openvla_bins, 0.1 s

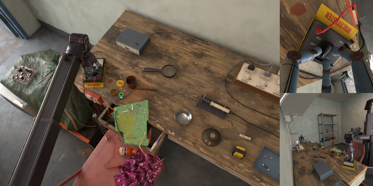R -265 -125 1237, 5 46 89, -100 3 4, 24, tips 0 -20 147, 17 10 147, -17 10 147. Camera 1059, -10 -46 -88

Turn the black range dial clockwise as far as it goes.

128 128 128 128 127 129 25 128 129 128 127 127 128 129 127 128
